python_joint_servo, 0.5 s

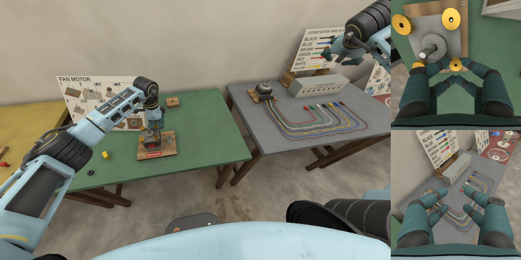R joints 102 82 -81 96 -136 86 -29, 523 -608 1240, 47 -67 -57, -82 -58 0, 28, tips 18 -22 131, 19 22 131, -19 22 131, -19 -23 131. L joints 69 16 -69 64 -115 94 38, 566 96 938, -1 1 -100, 100 -9 -1, 16, tips 20 16 130, 19 -17 130, -19 -5 127, -19 5 126. Torso joints 752. Base. Camera 129 -13 1445, 60 -11 -79, -17 -99 0
right.servo_j([1.772, 1.435, -1.405, 1.672, -2.382, 1.498, -0.499])
right.gripper.move(0.028)
right.move_thumb(0.018, -0.022, 0.131)
right.move_index(0.019, 0.022, 0.131)
right.move_middle(-0.019, 0.022, 0.131)
right.move_ring(-0.019, -0.023, 0.131)
left.servo_j([1.204, 0.276, -1.209, 1.117, -2.003, 1.644, 0.669])
left.gripper.move(0.016)
left.move_thumb(0.020, 0.016, 0.130)
left.move_index(0.019, -0.017, 0.130)
left.move_middle(-0.019, -0.005, 0.127)
left.move_ring(-0.019, 0.005, 0.126)
torso.move(0.752)
base.move(0.000, 0.000, 0.000)

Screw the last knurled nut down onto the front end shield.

right.servo_j([1.772, 1.438, -1.405, 1.672, -2.381, 1.495, -0.500])
right.move_middle(-0.019, 0.023, 0.131)
right.move_ring(-0.019, -0.022, 0.131)
left.servo_j([1.205, 0.277, -1.210, 1.121, -2.002, 1.646, 0.672])
left.gripper.move(0.000)
left.move_thumb(0.018, -0.012, 0.115)
left.move_index(0.019, 0.023, 0.104)
left.move_middle(-0.019, 0.023, 0.105)
left.move_ring(-0.019, -0.023, 0.104)
